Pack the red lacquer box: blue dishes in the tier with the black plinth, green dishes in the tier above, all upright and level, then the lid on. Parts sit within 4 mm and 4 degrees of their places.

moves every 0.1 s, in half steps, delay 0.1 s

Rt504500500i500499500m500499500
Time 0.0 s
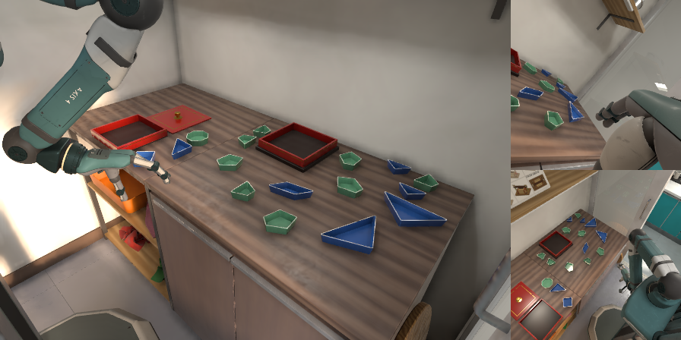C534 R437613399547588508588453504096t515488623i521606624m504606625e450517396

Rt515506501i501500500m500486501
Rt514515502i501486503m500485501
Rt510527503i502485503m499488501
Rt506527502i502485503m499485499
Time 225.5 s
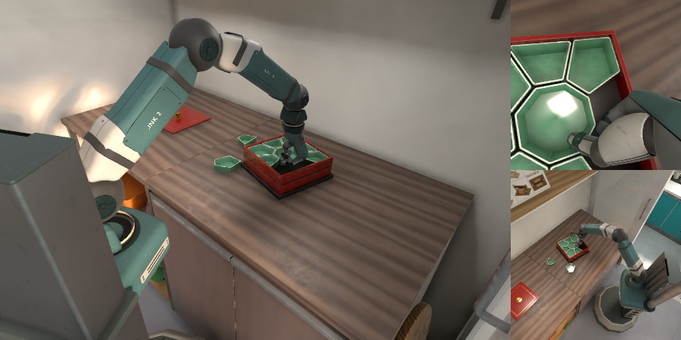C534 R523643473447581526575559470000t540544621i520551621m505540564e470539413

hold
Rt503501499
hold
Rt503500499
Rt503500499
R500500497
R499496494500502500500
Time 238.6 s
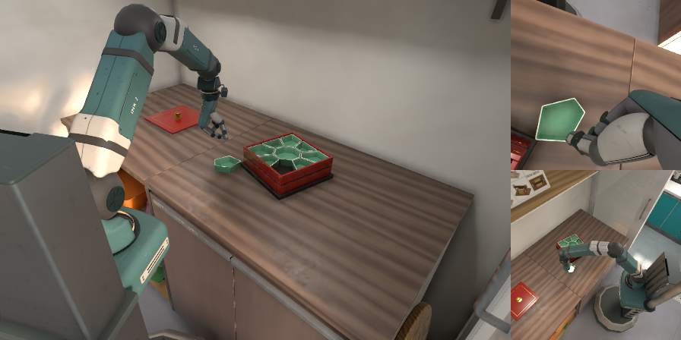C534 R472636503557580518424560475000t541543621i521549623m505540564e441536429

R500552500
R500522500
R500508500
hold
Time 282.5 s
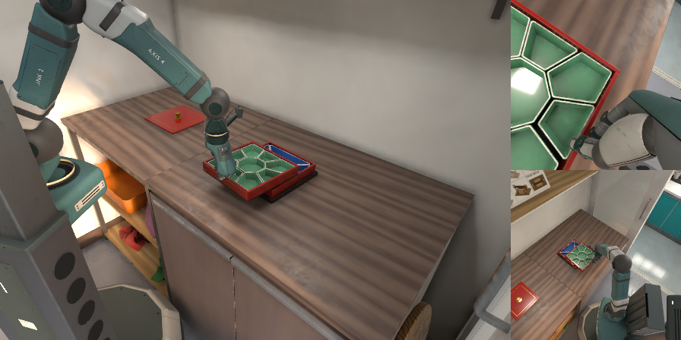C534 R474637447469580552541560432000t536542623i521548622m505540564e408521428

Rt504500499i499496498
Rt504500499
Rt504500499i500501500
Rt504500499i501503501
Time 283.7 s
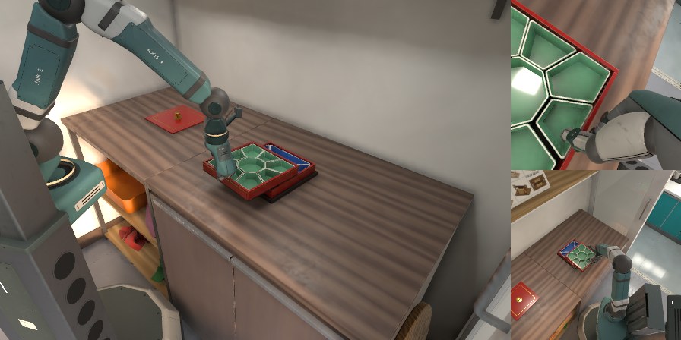C534 R474637447469580551542560432000t549541620i520547621m505540564e408521428

R500508497
hold
hold
hold
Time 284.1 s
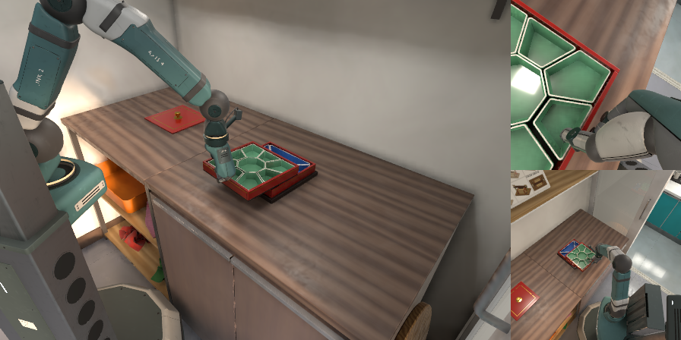C534 R474638446468580551543560432000t549541620i520547621m505540564e408521428

R500506500
R500512500
R500516500
R500514500
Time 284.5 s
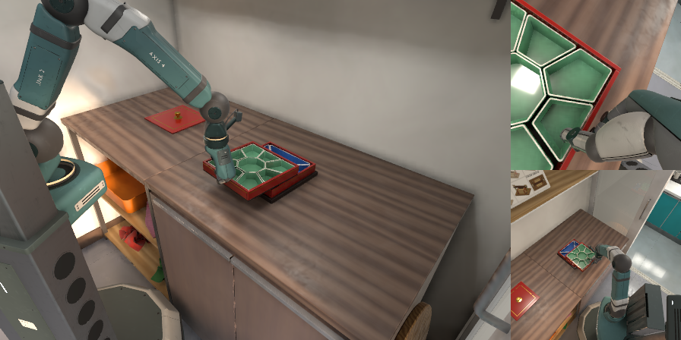C534 R474640446468580551543560432000t549541620i520547621m505540564e409521428

R500514500
R500512500
R500508500
Rt500500499
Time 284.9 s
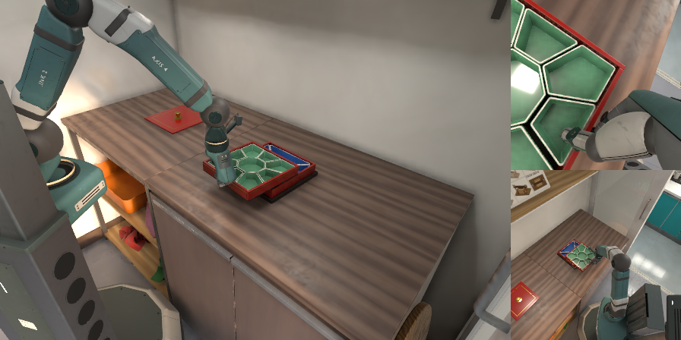C534 R474642446468580551543560432000t550541620i520547621m505540564e411522428

hold
hold
Rt501500499
Rt482515497
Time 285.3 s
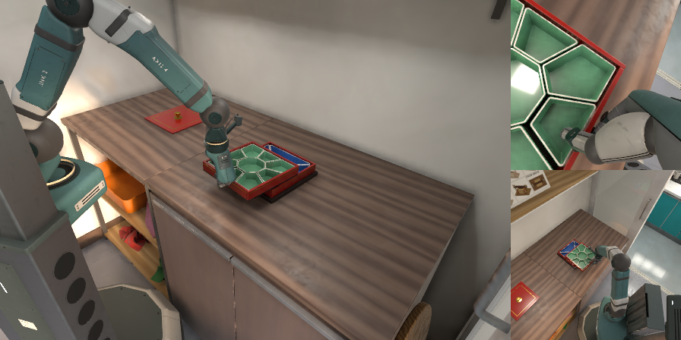C534 R474642446468580551543560432000t550541619i520547621m505540564e411522428

Rt481519495
hold
Ri500498499
Ri501496499
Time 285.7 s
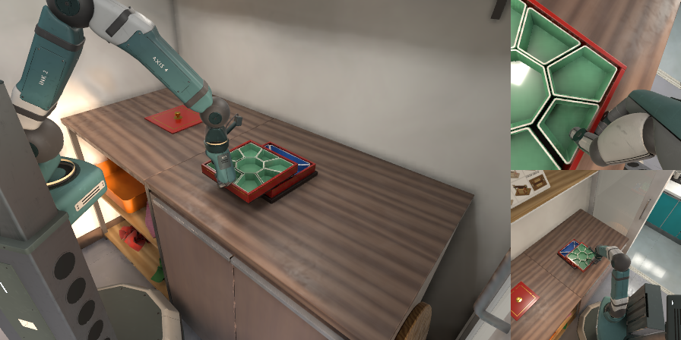C534 R474643446468580551543560432000t542549618i520549622m505540564e411523428

Rt490511496i501494498
Ri500492497
Ri499490496
Ri499489495
Ri499489494
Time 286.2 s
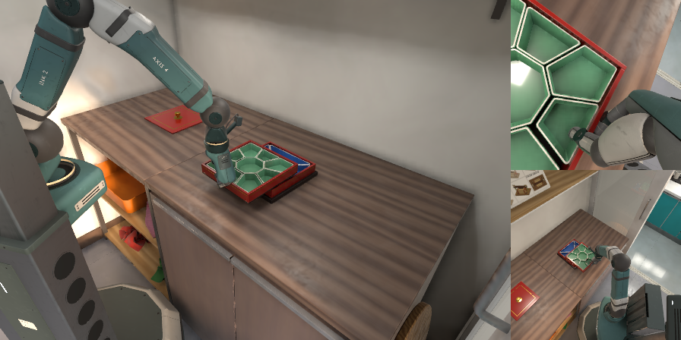C534 R474643446468580551543560433000t543548618i521549622m505540564e411523428

Ri498492495
Ri497495496
Ri499501500
Ri499505502
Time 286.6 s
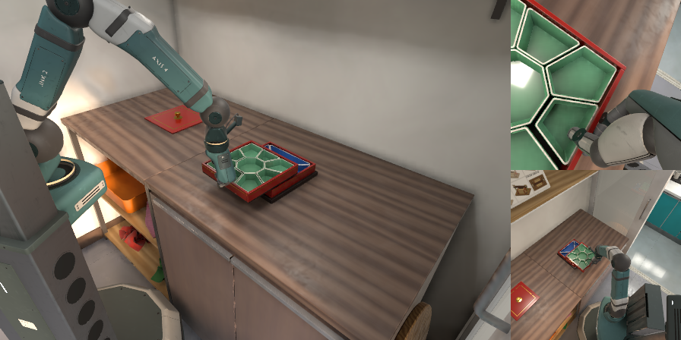C534 R474642446468580551543560433000t543548618i520542619m505540564e411522428

Ri499509503
R497500497i500512504
R494498492i502512505
R490498490i502506503
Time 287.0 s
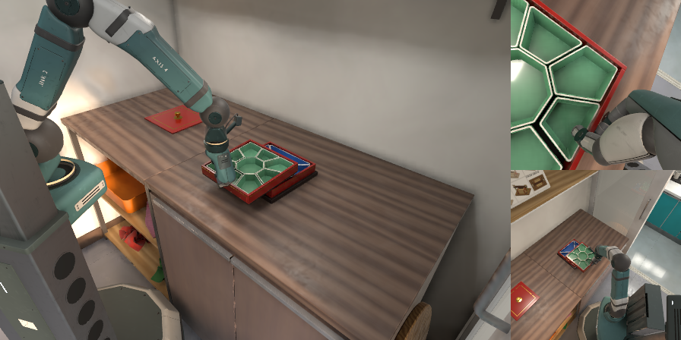C534 R473643446468580551543560433000t541553616i519549621m505540564e411522428

R487498487i502497500
R486498489i501493499
R489498488i501492499
R490498490i500490497
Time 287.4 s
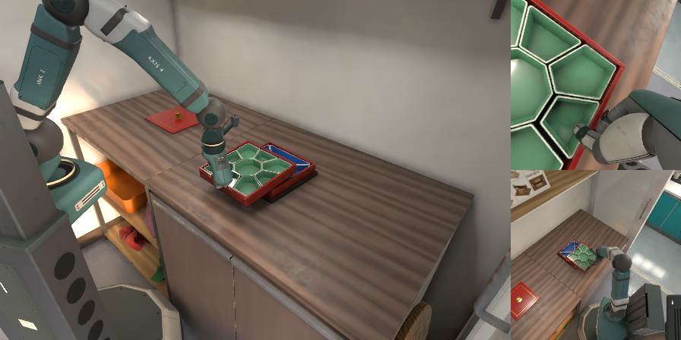C534 R471642444468580551543560433000t541554616i521554624m505540564e409521427

R488498490i499487494
R491498492
hold
R500498497
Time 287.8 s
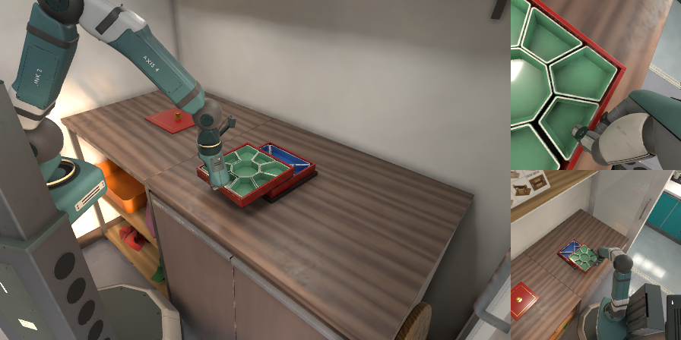C534 R469642442468580551543560432000t542552617i521548622m505540564e408521427

Ri500494496
Ri500496497
Ri500497497
R505498504
R511498509i499496497
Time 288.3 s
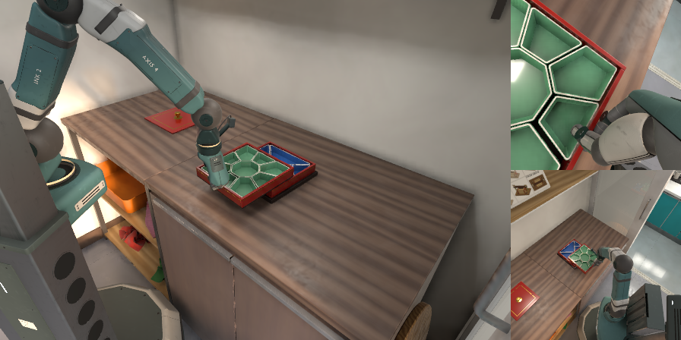C534 R469642442468580551543560433000t542552616i521548621m505540564e408521426

R517498514i499494497
R519498515i499493497
R519496515i500492497
R519496515i500492497
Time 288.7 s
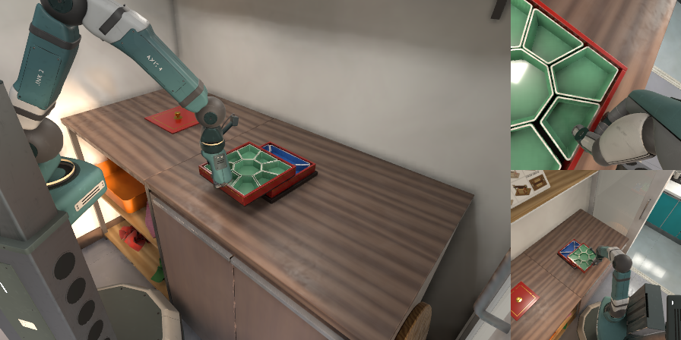C534 R471642444468580551543560433000t541552616i520548621m505540564e409521427

R520498517i500492497
R517498517
R517498517
R517500517i501495496
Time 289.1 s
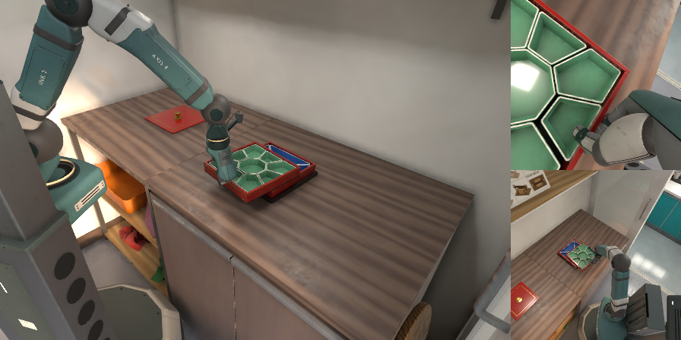C534 R475641447468580551543560433000t540552617i519547622m505540564e411522429

R517498517i501497498
R516498516i501499498
R511498512i501497498
hold
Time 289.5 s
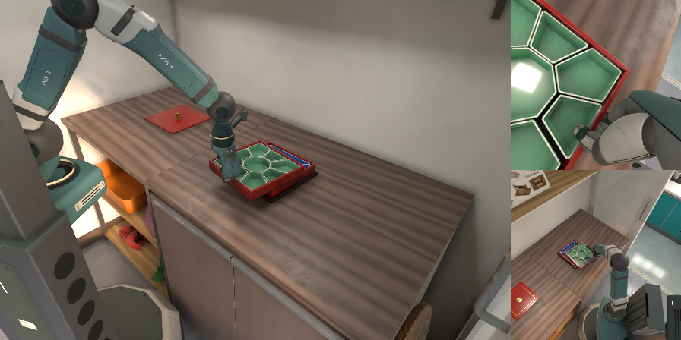C534 R477640450468580551543560432000t541553616i520548621m505540564e412523430

Ri501495497
Ri500494497
Ri500493498
R503500500
R507500498500496500500
R512500495500492500500i499495499
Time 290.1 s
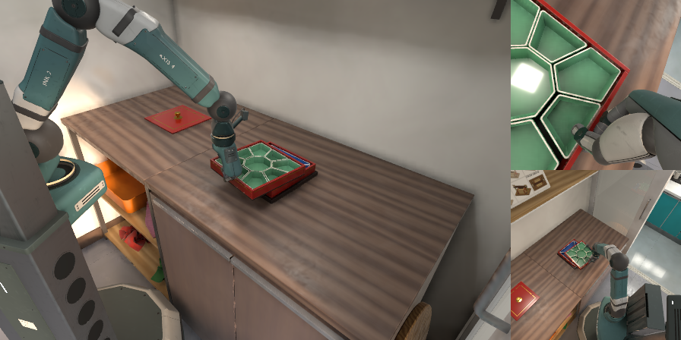C534 R478640451468580551542560432000t542553616i521547621m505540564e413524430

R516498493500492500500i499496499
R515498491500492500500i499497499
R515498491500492500500i499500499
R515500491500492500500i499504500
